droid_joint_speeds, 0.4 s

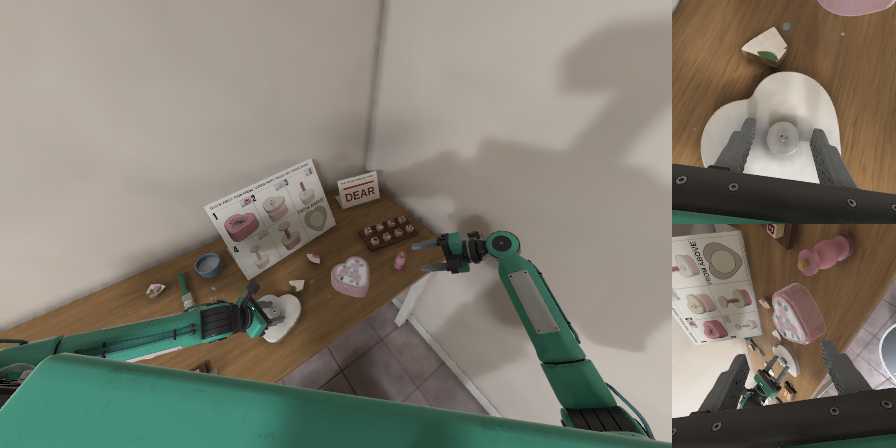R joints 16 32 -14 96 85 -78 -142, 568 -196 179, 14 82 -56, -29 -51 -81, 75. L joints 9 63 -60 120 16 -35 -146, 403 239 40, 48 -38 -79, -62 -78 -1, 56. Torso joints 810. Base. Camera 132 10 779, 67 8 -74, 12 -99 0

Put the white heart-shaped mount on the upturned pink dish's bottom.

[0.00, 0.00, 0.00, 0.00, 0.00, 0.00, 0.00, 0.32, -0.01, -0.03, -0.01, -0.06, -0.02, 0.04, 0.00, 0.49, 0.000, 0.000, 0.000, 0.000]
